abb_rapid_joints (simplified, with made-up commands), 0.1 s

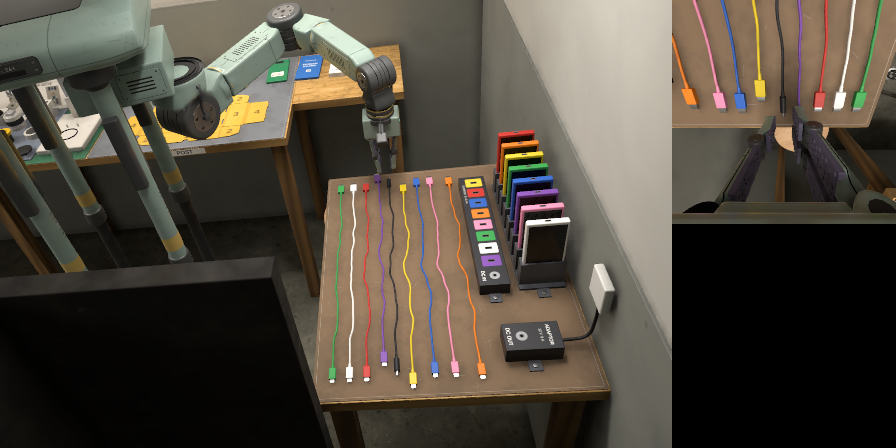R joints -43 99 89 116 84 90 33, 656 -100 831, 2 7 -100, -96 26 0, 21. Torso joints 617. Base. Camera 403 -1226 1665, 7 75 -66, 97 -22 -15
MoveAbsJ [-43.0,98.8,89.2,115.8,84.1,90.2,32.5], v10, fine, tool0;
g_MoveTo 21.0;
Set_torso [617.0];
Set_base [0.0,0.0,0.0];

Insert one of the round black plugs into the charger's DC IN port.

MoveAbsJ [-41.2,98.0,90.9,115.5,85.2,89.4,30.5], v80, fine, tool0;
g_MoveTo 17.0;
Set_base [0.0,-0.2,0.0];
